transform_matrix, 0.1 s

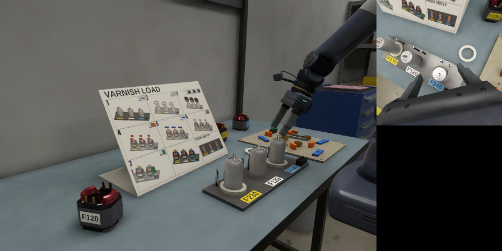R 363 29 125, 34 30 -89, 67 -75 0, 88. Base. Camera 4 785 331, 69 -68 -25, -70 -72 0
matrix: 0.665 0.667 0.336 0.363 0.597 -0.745 0.298 0.029 0.449 0.002 -0.894 0.125; gripper: 0.088
base: 0.000 0.000 0.000

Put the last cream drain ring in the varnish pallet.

matrix: 0.597 0.766 0.238 0.371 0.712 -0.643 0.282 0.023 0.369 0.001 -0.929 0.132
